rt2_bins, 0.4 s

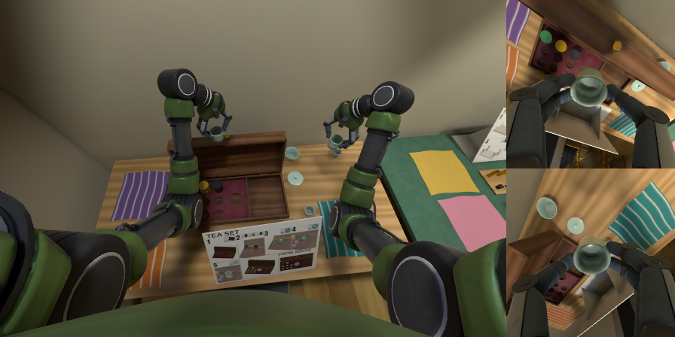R 569 -272 383, 0 0 -100, -64 -77 0, 38, tips 0 -27 145, 12 28 146, -12 28 146. L 567 159 402, 0 0 -100, 57 -82 0, 38, tips 0 27 145, 12 -28 146, -12 -28 146. Base. Head 3 60. Camera 100 6 964, 49 2 -87, 5 -100 0

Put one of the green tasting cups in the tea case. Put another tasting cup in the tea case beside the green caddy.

0 128 128 128 128 128 128 208 128 128 128 128 128 128 128 128 128 129 129 128 128 128 128 207 128 128 128 128 128 128 128 128 128 117 195 123 128 128
